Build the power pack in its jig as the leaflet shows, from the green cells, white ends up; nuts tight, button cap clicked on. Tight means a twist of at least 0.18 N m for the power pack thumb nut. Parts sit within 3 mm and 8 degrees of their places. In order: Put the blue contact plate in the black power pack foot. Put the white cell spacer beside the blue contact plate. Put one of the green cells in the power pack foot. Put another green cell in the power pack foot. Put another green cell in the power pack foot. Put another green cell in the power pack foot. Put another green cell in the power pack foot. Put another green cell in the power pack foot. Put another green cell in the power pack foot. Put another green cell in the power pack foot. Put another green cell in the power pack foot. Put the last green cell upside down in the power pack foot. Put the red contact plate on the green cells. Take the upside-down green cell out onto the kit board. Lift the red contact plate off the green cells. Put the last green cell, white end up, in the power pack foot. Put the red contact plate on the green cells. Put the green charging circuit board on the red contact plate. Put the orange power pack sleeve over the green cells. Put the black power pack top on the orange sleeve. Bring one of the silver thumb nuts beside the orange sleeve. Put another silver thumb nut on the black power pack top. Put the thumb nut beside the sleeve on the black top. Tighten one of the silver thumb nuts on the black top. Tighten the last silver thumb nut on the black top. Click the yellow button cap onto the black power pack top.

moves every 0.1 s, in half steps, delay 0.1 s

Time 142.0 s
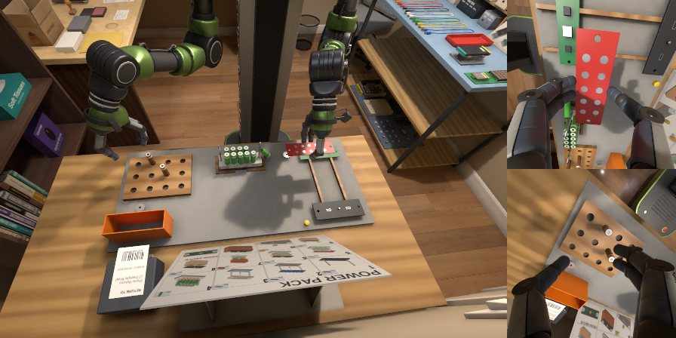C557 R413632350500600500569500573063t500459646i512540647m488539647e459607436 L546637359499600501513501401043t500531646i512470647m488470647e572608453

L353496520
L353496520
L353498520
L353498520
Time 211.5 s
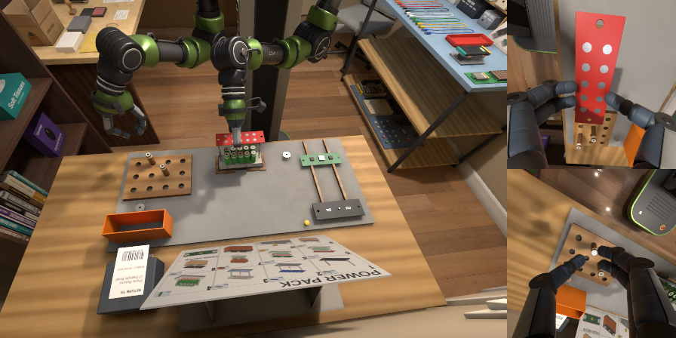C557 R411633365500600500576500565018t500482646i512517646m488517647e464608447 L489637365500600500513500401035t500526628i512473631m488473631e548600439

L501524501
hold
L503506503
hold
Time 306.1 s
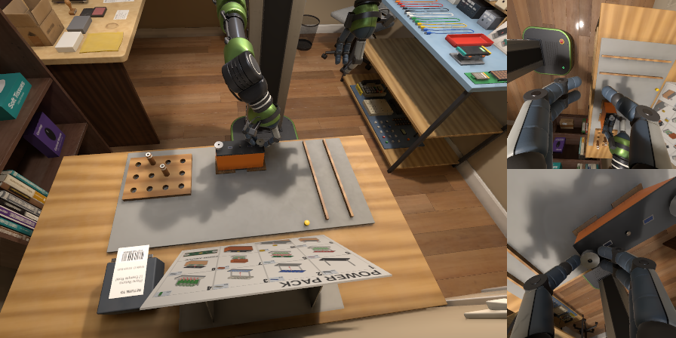C557 R507642367495600501403495524025t500476645i512518646m488519646e481566456 L567597405499600500512500401030t500524645i512477646m488477647e585572501

R501496504500342497500
R500496503501342499500
R499496504501342499500
R499496504503340500500t500501499
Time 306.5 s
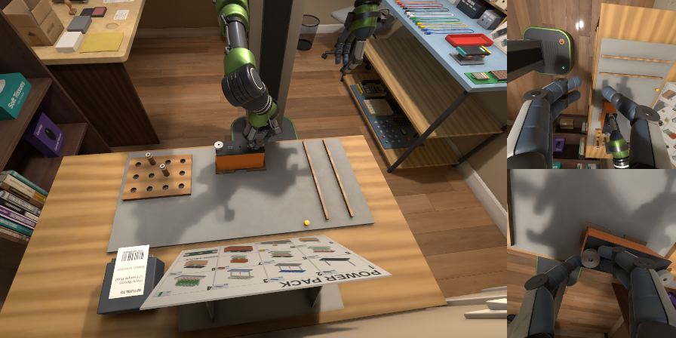C557 R507642367497600497420495440024t500477645i512518646m488519646e482559442 L567597405499600500512500401030t500524645i512477646m488477647e585572501

R499496504501340501500
R497496503501340501500
R497496503501342501500
R497496503501342504500
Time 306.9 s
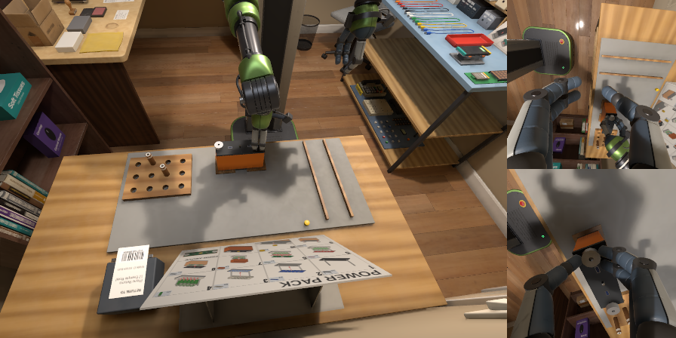C557 R507642367501600495487495401024t500478645i512518646m488519646e488551431 L567597405499600500512500401030t500524645i512477646m488477647e585572501

R497496503500342503500
R497496503499340504500
R497498503499340504500i500499499
R497498500497340503500
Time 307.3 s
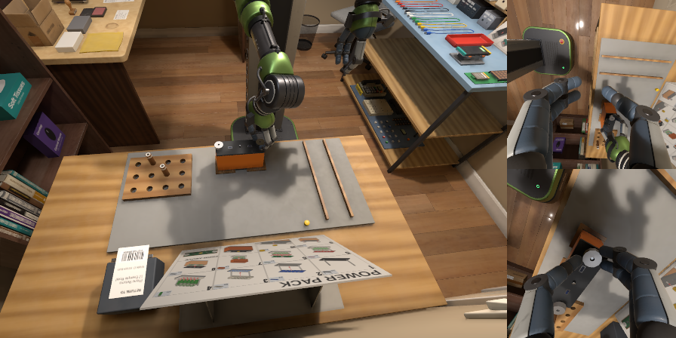C557 R507641367505600498576495435024t500478645i512519646m488519646e493552432 L567597405499600500512500401030t500524645i512477646m488477647e585572501

R496498499497340503500
R496498499497340503500
R496498499496340501500
R499498499496340501500i500498500
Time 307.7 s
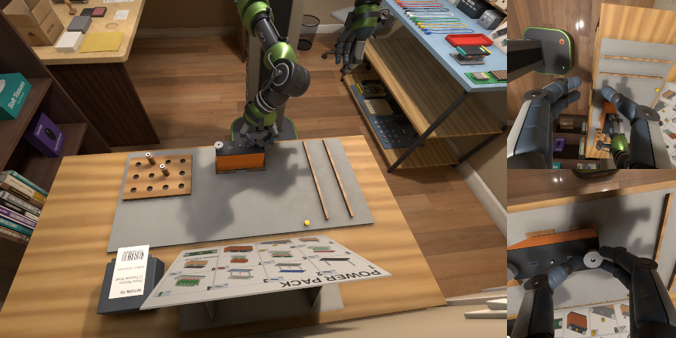C557 R507641367505600502598495519024t500478645i512519645m488520646e492560445 L567597405499600500512500401030t500524645i512477646m488477647e585572501

R499498499494342500500
R500496497494346500500
R501496499494356500500t500503501i500499501m500502501
R501496496493378499500i500500501
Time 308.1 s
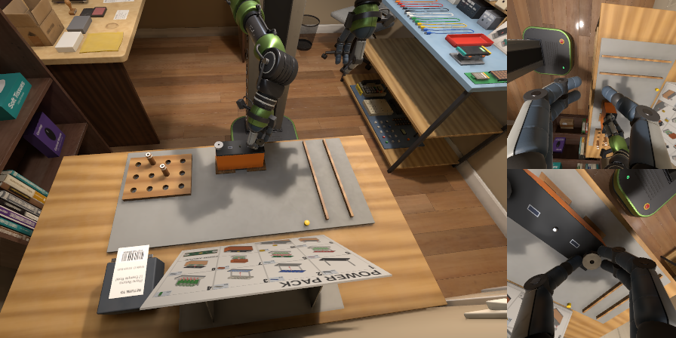C557 R507642367503600506556494582024t500478645i512517645m488520646e487566458 L567597405499600500512500401030t500524645i512477646m488477647e585572501

R501496496493406499500t500499501i500502501m500501501
R500496497494444497500t500502499i500499500m500498500
R500498500496472499500t500507497i500494498m500492498
Rt500511496i500491497m500490497
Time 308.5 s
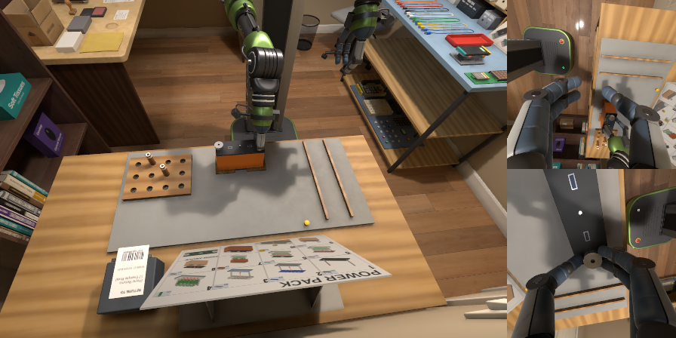C557 R507641366500600504501496600024t500479646i512518646m488521647e483568463 L567597405499600500512500401030t500524645i512477646m488477647e585572501

R500498500i500493498
hold
Rt500507498
Rt500504499i500497499m500494498
R500498500500508500500
R501498501500530500500i500496499
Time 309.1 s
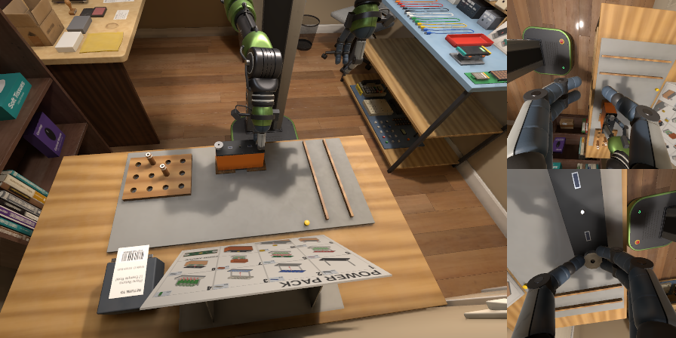C557 R507641366500600503496497600018t500482644i512515646m488519646e483568464 L567597405499600500512500401030t500524645i512477646m488477647e585572501

R500498503500560500500t500506498i500495499m500493498
R500498503500594500500t500507498m500492498
R499498501500620500500t500508497i500494498m500491497
R499498501500640500500m500492498
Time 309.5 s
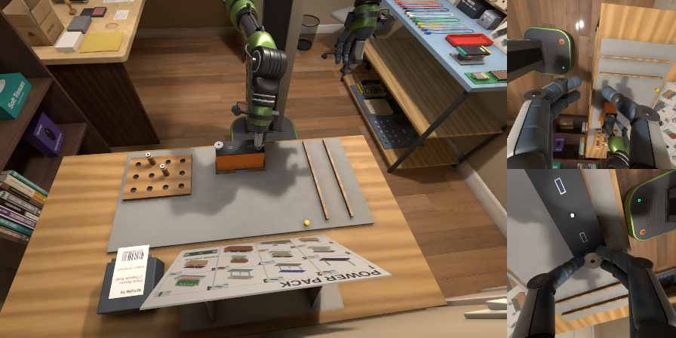C557 R507641367501600504523496597018t500482644i512515646m488519646e484568462 L567597405499600500512500401030t500524645i512477646m488477647e585572501

R499498501500652503500m500492498
R499498501500658503500
R499498501500660503500
R499498501500660503500
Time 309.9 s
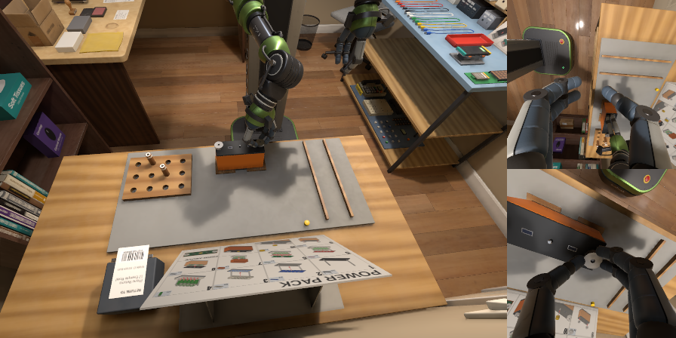C557 R507642367504600502580495559017t500482644i512515646m488519646e489564453 L567597405499600500512500401030t500524645i512477646m488477647e585572501

R499498504503660503500
R497498506504660501500
R497498506504660501500
R497498506503660500500
